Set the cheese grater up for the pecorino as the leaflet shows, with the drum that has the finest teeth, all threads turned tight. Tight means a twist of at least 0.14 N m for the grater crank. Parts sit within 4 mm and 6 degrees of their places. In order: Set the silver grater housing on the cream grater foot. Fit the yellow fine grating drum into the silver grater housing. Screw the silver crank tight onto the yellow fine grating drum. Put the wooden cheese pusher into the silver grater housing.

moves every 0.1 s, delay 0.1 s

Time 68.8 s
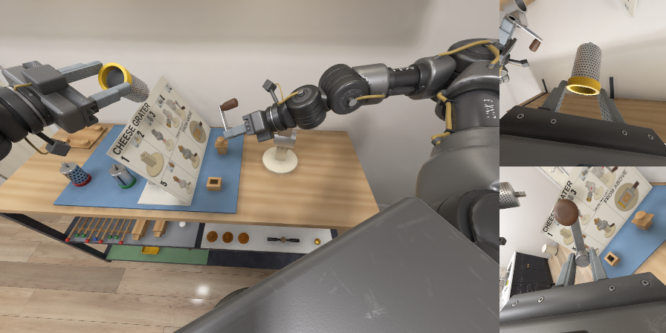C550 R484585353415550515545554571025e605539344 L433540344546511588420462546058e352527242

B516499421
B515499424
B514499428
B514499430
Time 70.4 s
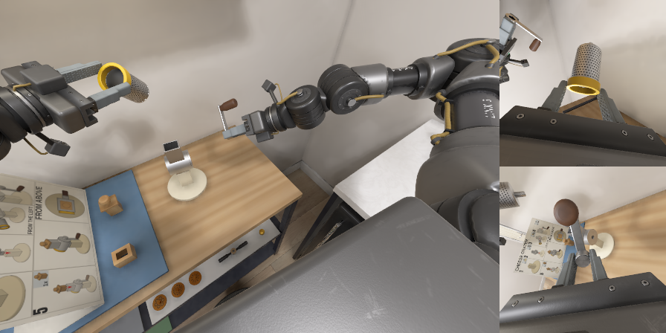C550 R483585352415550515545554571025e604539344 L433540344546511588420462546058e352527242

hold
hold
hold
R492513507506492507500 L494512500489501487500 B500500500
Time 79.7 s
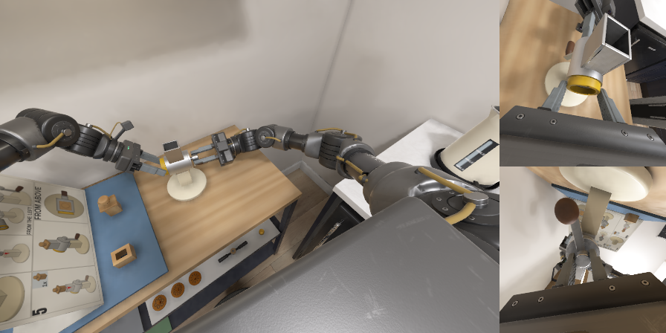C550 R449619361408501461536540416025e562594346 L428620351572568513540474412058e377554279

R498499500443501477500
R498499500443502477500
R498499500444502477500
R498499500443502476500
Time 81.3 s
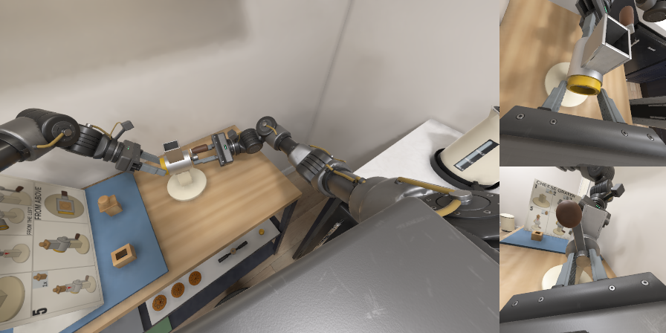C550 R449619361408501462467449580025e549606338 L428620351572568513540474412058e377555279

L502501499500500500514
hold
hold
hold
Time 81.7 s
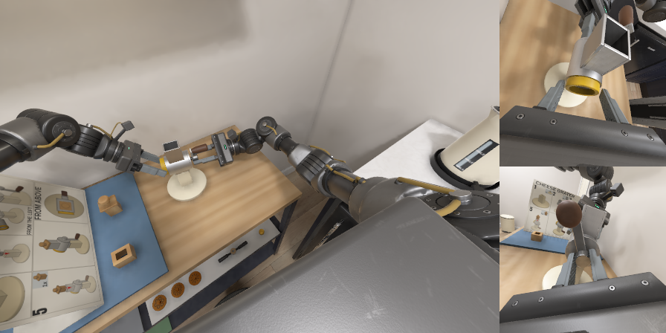C550 R449619361407501462467450580025e549606338 L428620351572568513540474412072e377555279

R500499500503500502500
R500499500521500509500
R500499500540500517500
R500499500553500523500
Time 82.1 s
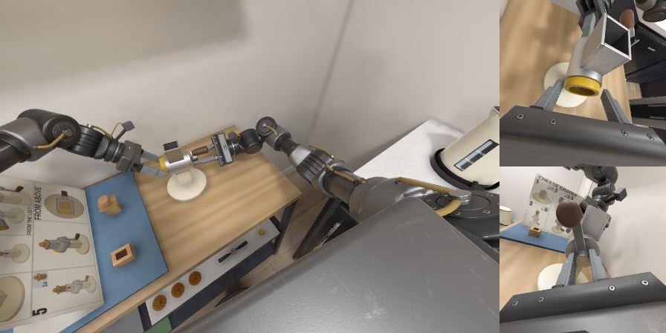C550 R449619361407501463471435570025e549606338 L428620351572568513540474412072e377555279

R500499500556500524500
R500499500556500523500e514492507
R500500500556500523500
R501500500556500523500
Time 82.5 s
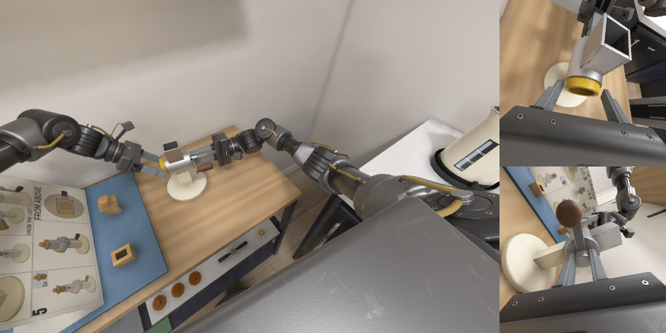C550 R449619361407500462498400505025e554604339 L428620351572568513540474412072e377555279

R501500500555500523500
R500500500556500523500
R500500500556500522500
R500500500556501522500
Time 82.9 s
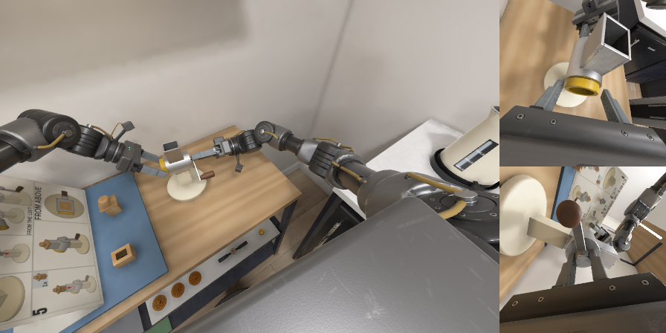C550 R449619361408498461528428436025e557601342 L428620351572568513540474412072e377555279

R500500500557501522500
R500501500556501522500
R500501501557501522500
R500501501556501523500
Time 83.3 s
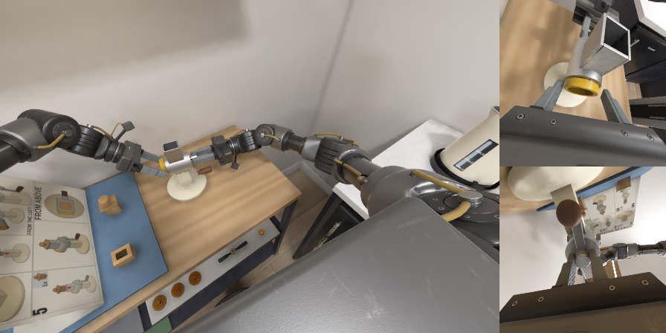C550 R449619361408500461539502408025e561597344 L428620351572568513540474412072e377555279

R500500501556500523500
R500500500556500523500
R500499500557501523500
R500500500557501524500
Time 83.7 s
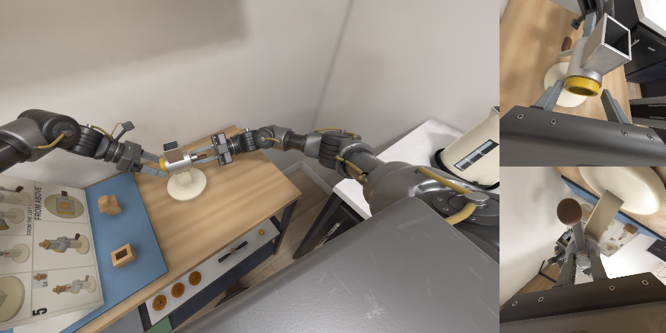C550 R449619361408500461526574438025e562593346 L428620351572568513540474412072e377555279

R500500500557501524500
R500500501557500523500e500487507
R500500500556500523500
R500500500557500523500
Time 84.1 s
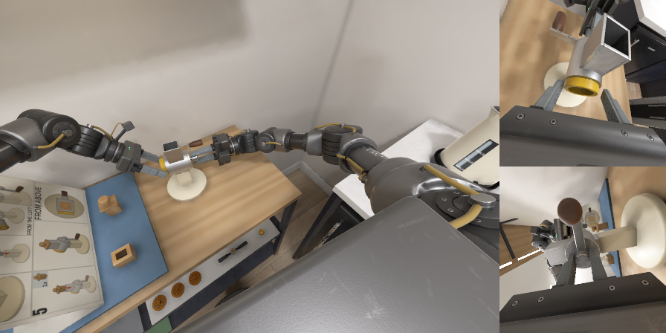C550 R449619361408500462497600509025e563590348 L428620351572568513540474412072e377555279

R500500500556501523500
R500500500556501523500
R500500501556501522500
R500501501556500522500
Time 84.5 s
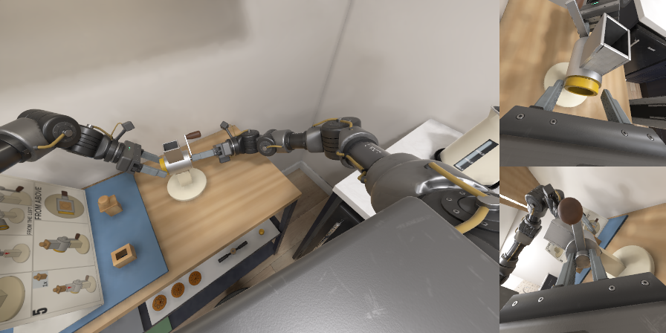C550 R449619361407500462470561573025e562586350 L428620351572568513540474412072e377555279

R499501501557500522500
R499501501557501523500
R499500501557501523500
R500500501556501523500e489490505
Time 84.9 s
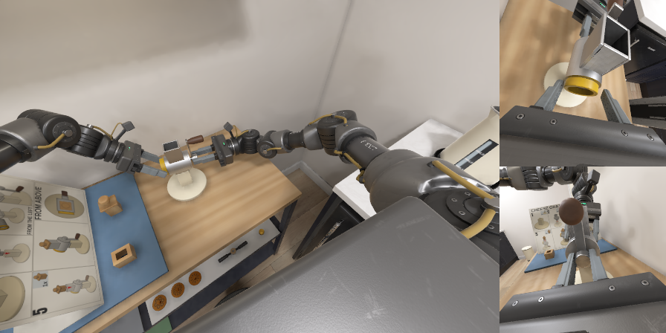C550 R449619361407500462463484591025e560583352 L428620351572568513540474412072e377555279

R499500501556501523500
R499500501557501523500
R499500500553501522500
R500499501535501514500
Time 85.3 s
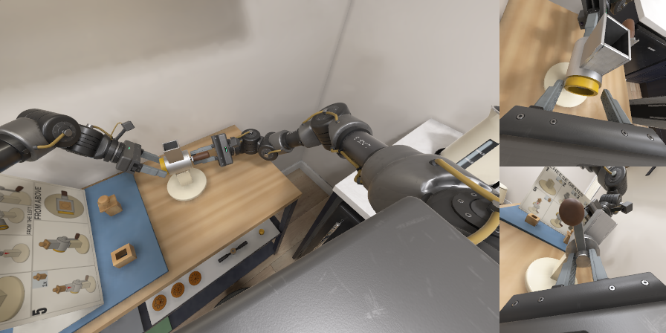C550 R449619361407500462479417551025e556579354 L428620351572568513540474412072e377555279

R500500500515500506500
R499499500503500501500
R499500500
hold
hold
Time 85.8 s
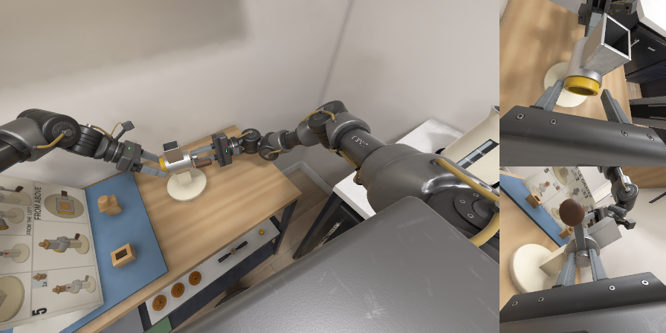C550 R449619361407500462487406532025e554578354 L428620351572568513540474412072e377555279

L500500500500500500460
L500500500500500500460
L500500500500500500460
L500500500500501500460
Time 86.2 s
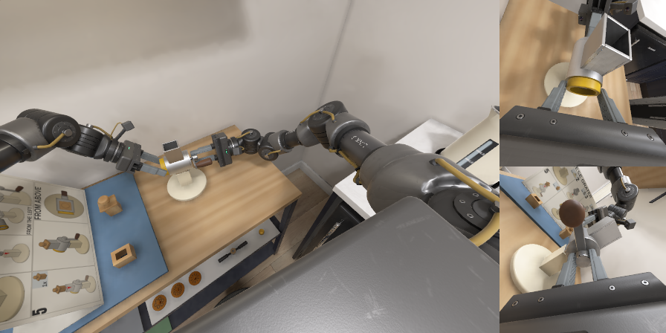C550 R449619361407500462487406532025e554578354 L428620351572568513540474412058e377555279

L500499499500501500490
L501499499500500500490
L501499499500500500490
R499500499
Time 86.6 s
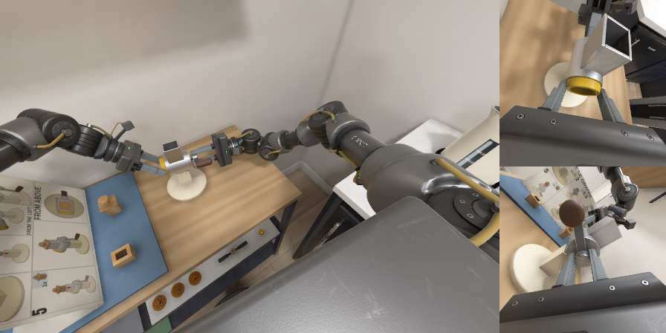C550 R449619361407500462487406532025e554578354 L428620351572568513540474412058e377555279

R498500499489501495500
R499500499469500487500
R499499500451500480500
R499499500444501478500
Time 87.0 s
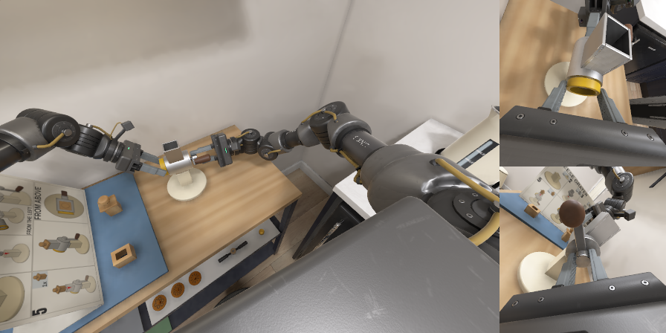C550 R449619361407501462477419554025e555578354 L428620351572568513540474412058e377555279

R499499500444501478500 L501500500
R499499500444502478500
R499499500444502477500
R499499500444502477500
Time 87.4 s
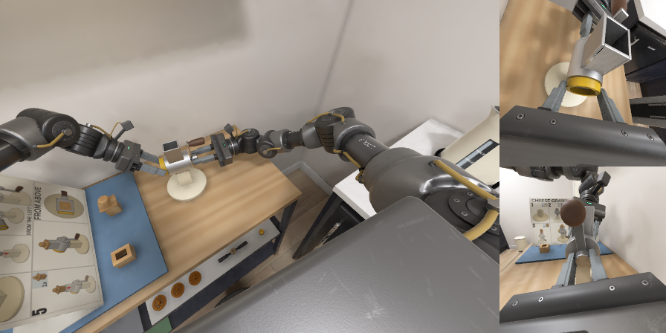C550 R448619361408501461462488592025e559581353 L428620351572568512539475412058e377554279

R499499500444502477500
R499500500444502477500
R499500501444502476500
R500500500445501476500
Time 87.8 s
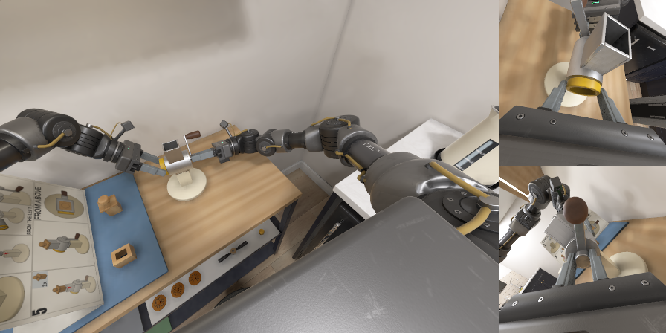C550 R448619361408500461470565570025e562585351 L428620351572568512539474412058e377555279

R500500500444501476500
R500500500444501476500
R500500500444501477500
R499500500445500477500
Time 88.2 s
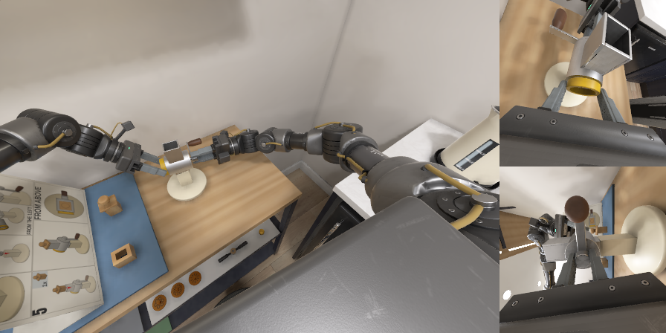C550 R449619361407501462499600504025e563589349 L428620351572568513540474412058e377555279

R499500499445500477500
R499499500444500477500e497507496
R500499500444500478500
R500499500444501478500
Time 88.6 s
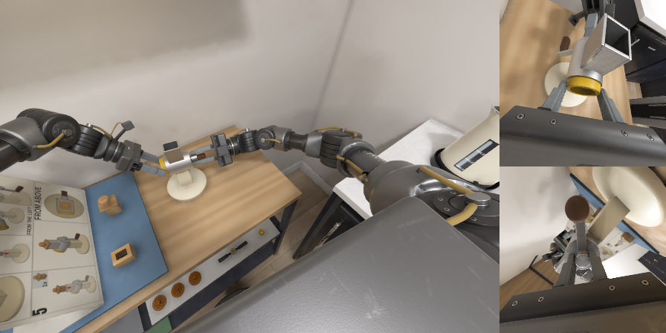C550 R448619361408501462528571436025e563593347 L428620351572568513540475412058e377555279

R500499500444501478500
R499499500444501477500
R499499500444501478500
R499499500444502477500
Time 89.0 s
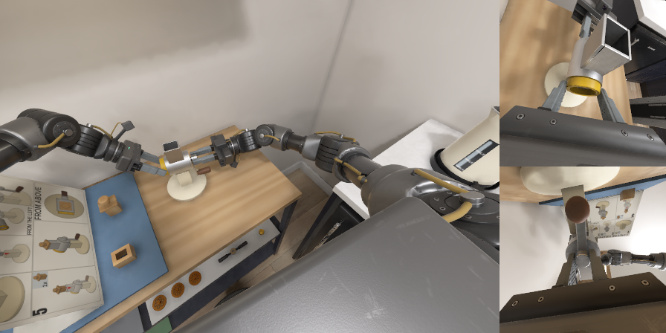C550 R449619361408501461539498408025e561596345 L428620351572568512539475412058e377555279

R499499501444502477500
R499499501444501477500
R499499501444501477500
R500500500444501477500
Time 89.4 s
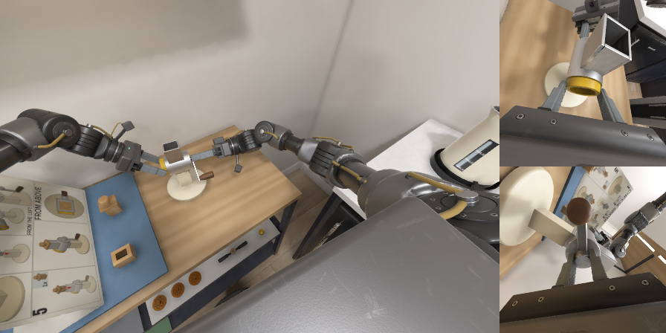C550 R448619361408500461526425439025e558600342 L428620351572568513540475412058e377555279

R500500500444501477500e493508496
R500500500444501477500
R500499501444501477500
R500499501444501477500
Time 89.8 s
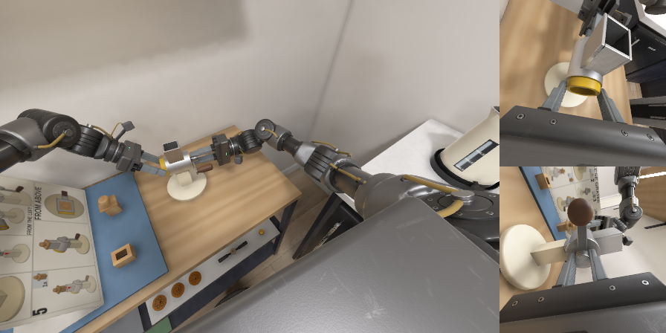C550 R448619361407500462496400508025e555604340 L428620351572568513540475412058e377555279

R499500500444500477500
R500500500443501478500
R500499500454501482500
R500499500474501491500
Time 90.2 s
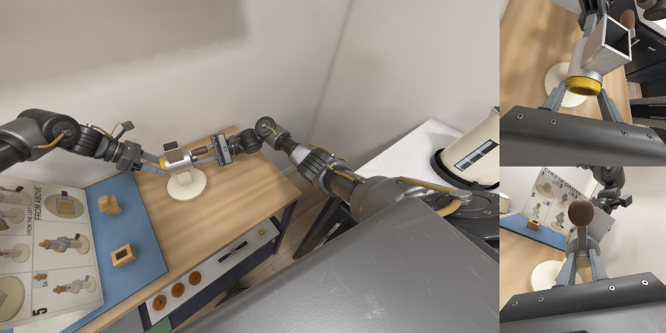C550 R448619361407501462470438572025e550606338 L428620351572568513540475412058e377555279

hold
hold
hold
L500500499500500500514
hold
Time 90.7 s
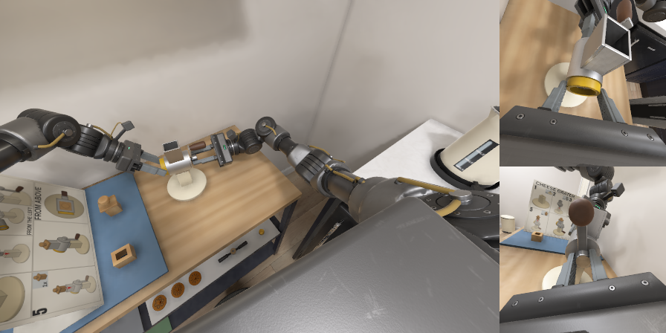C550 R448619361408501462467450580025e548606338 L428620351572568513539474412058e377555279

hold
R500499500
R500499500510501505500
R500499500530501513500
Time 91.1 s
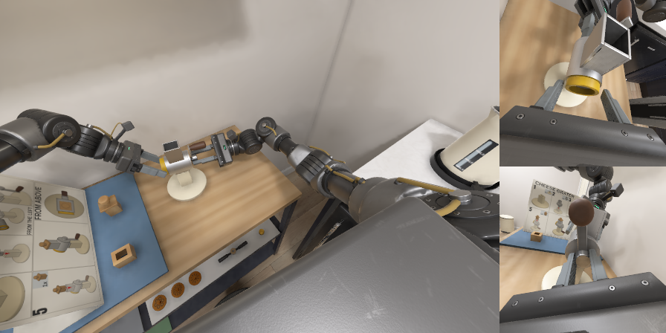C550 R448619361407501463467450580025e548607337 L428620351572568512539474412072e377555279

R500499500547500520500 L501500500
R500499500553500523500
R500499500554500523500
R500500500554500522500
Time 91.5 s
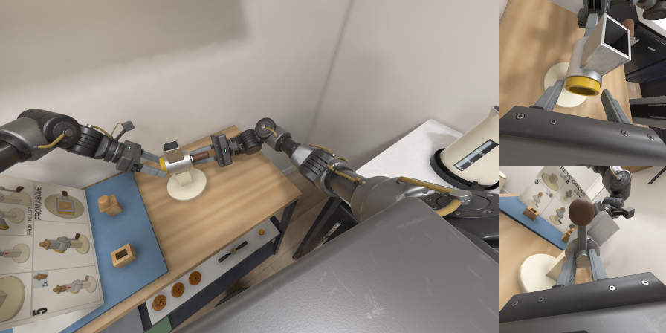C550 R448619361407499463483411543025e551606338 L428620351572568513539474412072e377555279

R500499500554500522500
R501500499555500522500e513490508
R500500500555500522500
R501500500555501522500
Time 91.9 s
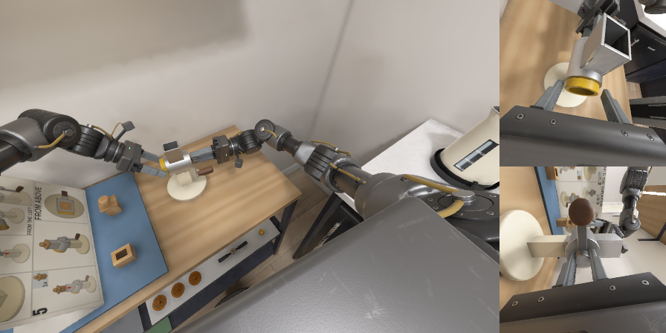C550 R448619361407499462513405471025e555603341 L428620351572568513539474412072e377555279

R500500500554501521500
R500500500554501521500
R500501500555500521500
R500501501555500522500
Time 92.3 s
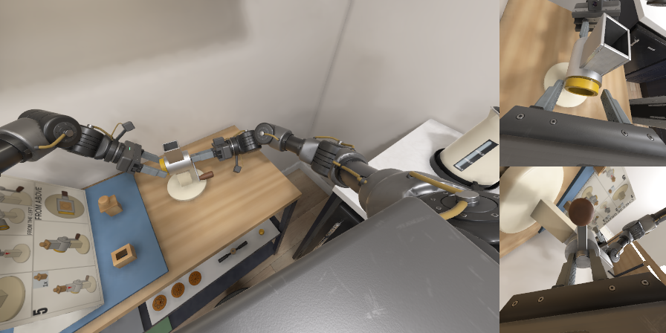C550 R448619361408499462535456417025e559599343 L428620351572568513539474412072e377555279

R500501501554501522500
R500500501554501522500
R500500501555501522500
R500500500555501522500
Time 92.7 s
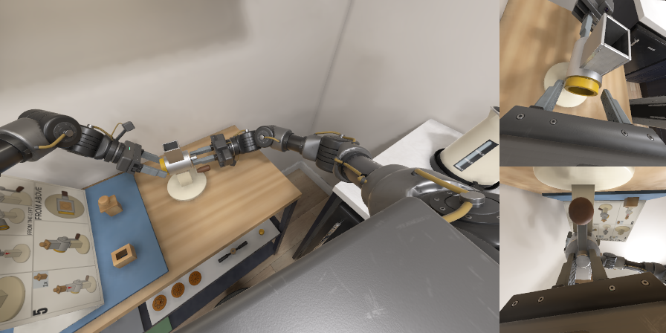C550 R448619361408500461536533413025e561596345 L428620351572568513539474412072e377555279

R500500500555501522500
R500500500555501522500
R500500501554500522500
R500500500554500523500
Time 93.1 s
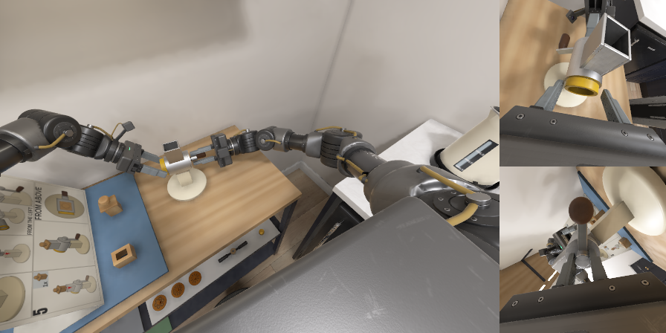C550 R448619361408501462517591461025e563592347 L428620351572568513539474412072e377555279

R500500500554500522500
R499500500555500522500
R500500500555500522500e495487508
R500500500555500522500
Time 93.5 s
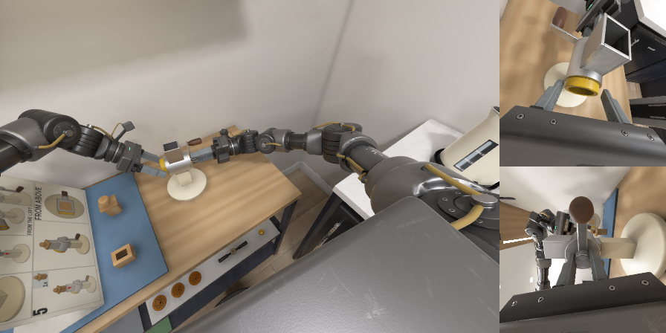C550 R448619361407500462487594532025e563588349 L428620351572568513539474412072e377555279

R500501501555501522500
R500500501555501522500
R500501501555501522500
R499500501555501522500
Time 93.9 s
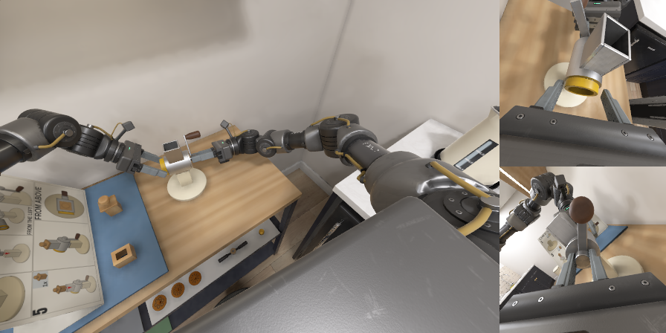C550 R448619361407500462465540585025e561584351 L428620351572568513539474412072e377555279

R499501501555501522500
R499500501555501522500
R500500501555501522500
R500500501554501522500
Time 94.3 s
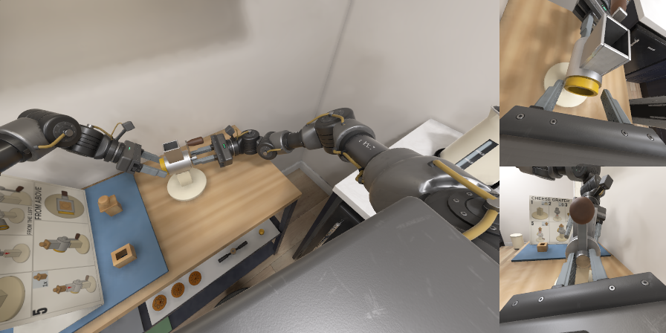C550 R448619361407500462465462586025e558581353 L428620351572568513539474412072e377555279

R499500501544501518500
R499500501524500509500
hold
hold
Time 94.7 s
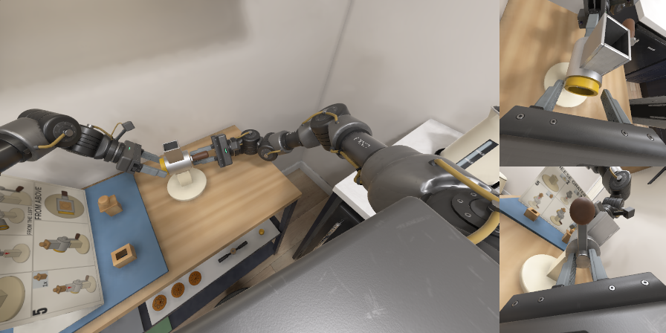C550 R448619361407500462480416550025e556579354 L428620351572568513539474412072e377555279

R500500500
L500500500500500500460
L500500500500500500460
L500500500500500500460
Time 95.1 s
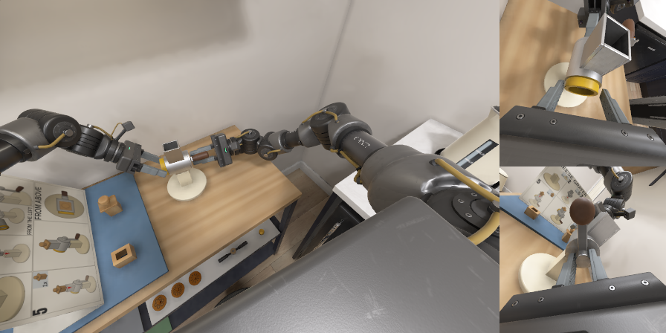C550 R448619361407500462480415549025e556579354 L428620351572568513540474412061e377555279

L500499499500500500490
R499499500 L500499499500500500490
R498499499 L500499499500500500490
hold
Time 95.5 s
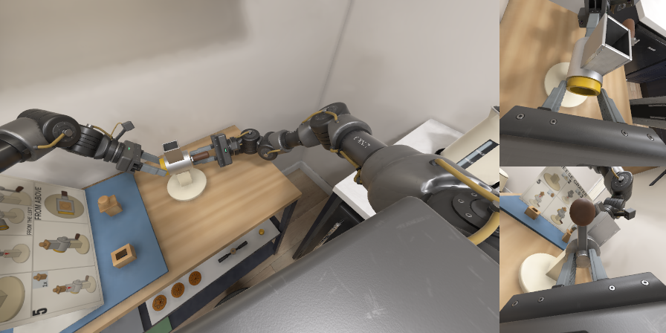C550 R448619361408500462479415549025e555579354 L428620351572568513540474412058e377555279

hold
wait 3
R499500500480501492500
R499500500459501484500
R499500500446501478500
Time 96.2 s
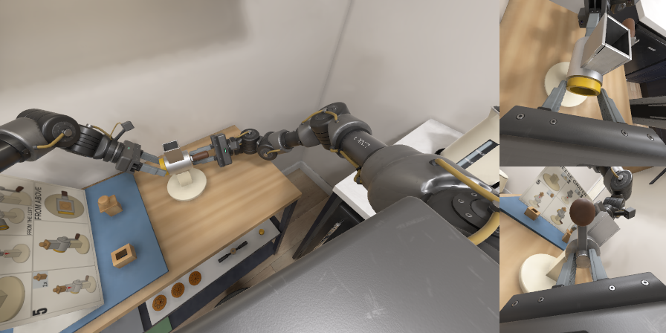C550 R448619361407501462477420555025e556579354 L428620351572568513540474412058e377555279

R499499500445501478500
R499499500446502478500
R499499500446502478500
R499499500445502478500
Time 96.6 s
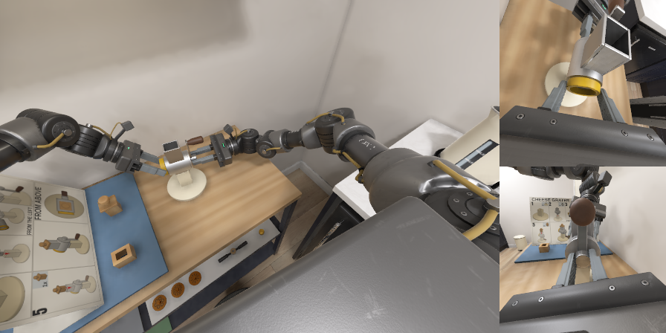C550 R448619361408501461461486591025e559582352 L428620351572568513540475412058e377555279

R499499500445503478500
R499499500446503477500
R499500500446502477500
R499500501446502477500e502507497
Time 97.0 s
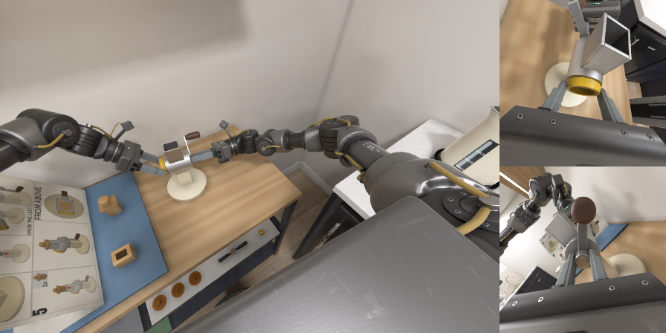C550 R448619361408500461469561573025e562586350 L428620351572568513539475412058e377555279

R499500500445501477500 L501500500499500500500
R499500500446501477500
R499500500446501477500
R500499500446501477500
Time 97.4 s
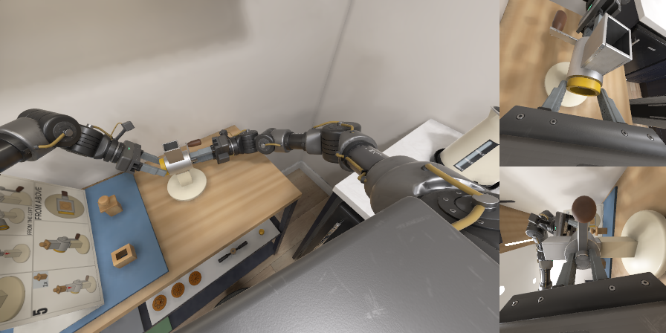C550 R448619361408500462496599511025e563589349 L428620351572568512540474412058e378555279

R499499500446500478500
R499499499446500478500
R499499500446501479500
R499499500446501479500
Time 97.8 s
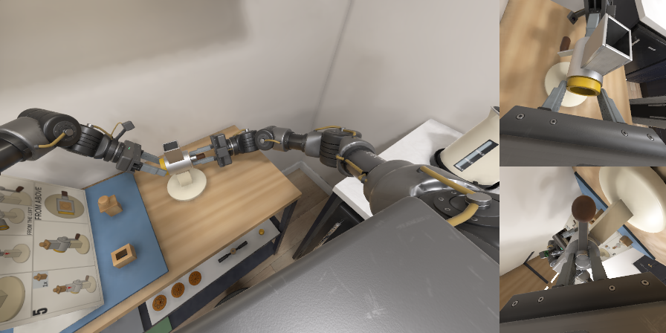C550 R448619361408501461525577442025e562593347 L428620351572568512540474412058e378555279

R499499500445501479500
R499499500446501479500
R499499500445501478500
R499499501445502478500
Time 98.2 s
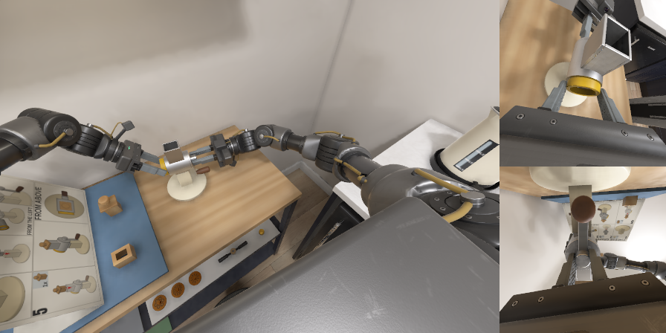C550 R448619361408501461539510408025e560597345 L428620351572568512539474412058e378554280

R499499501445502478500
R499499501445502478500e495510494
R499499501446502477500
R499500501446501477500
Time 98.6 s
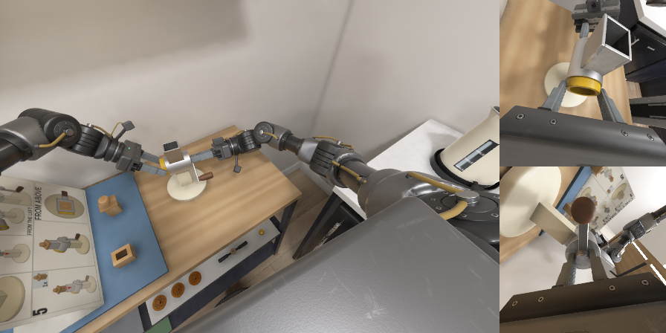C550 R448619361408500461530435430025e558600342 L428620351572568512539474412058e378555280

R499500501446501477500
R499500501445501478500
R499500500446501478500
R500500500445501478500
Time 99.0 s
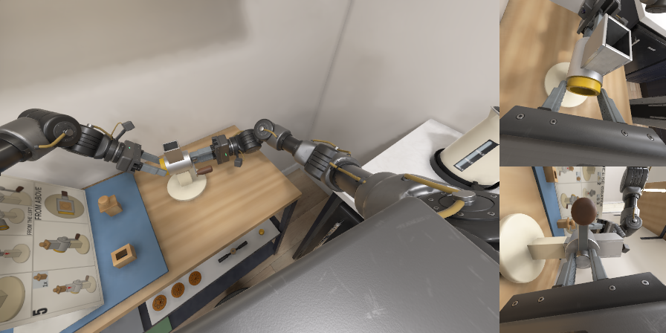C550 R448619361408500462503400493025e554603340 L428620351572568513540474412058e378555279

R500499500445501478500
R500499500445501478500
R499499500448501479500
R499499500464500486500
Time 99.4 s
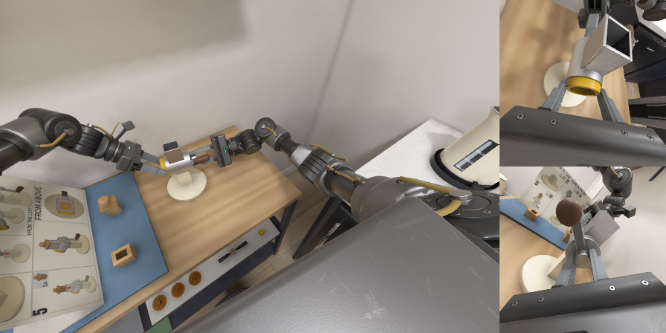C550 R448619361407501463475424560026e550606338 L428620351572568512540473412058e378555280

R499499500483501494500
hold
hold
hold
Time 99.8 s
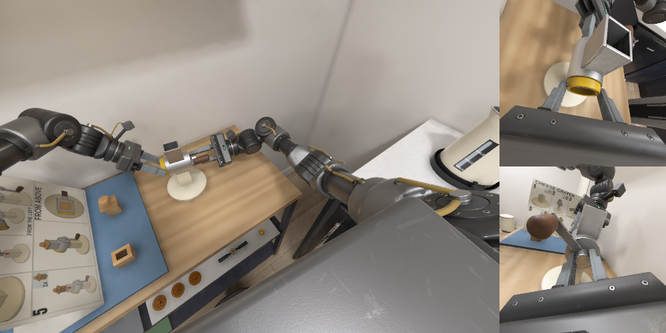C550 R448619361407501462467450580025e548607337 L428620351572568512540473412058e378555280

L501500499501500501516
hold
hold
hold
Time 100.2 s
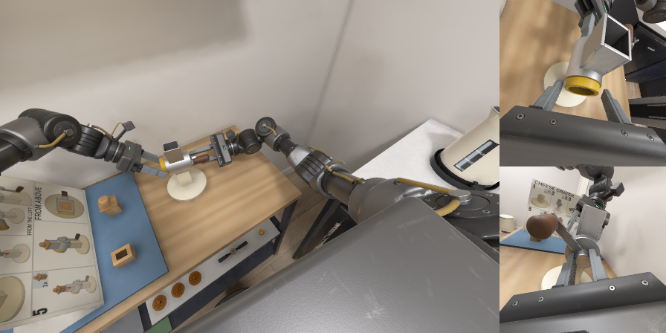C550 R448619361407501463467450580025e548607337 L428620351572568512540474412074e378555279

R500499500503500502500
R500499500519500509500
R500499500537500516500
R500499500549500521500e512495507 L500500500
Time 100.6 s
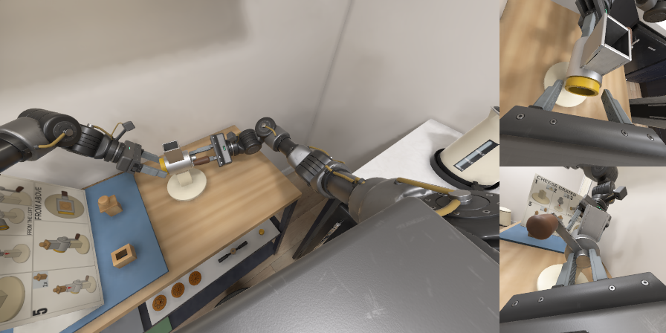C550 R448619361407501463471436571025e548607337 L428620351572568512540474412074e378555279

R500499500551500521500
R501499499552499522500
R501500499552500521500
R500500500552500521500
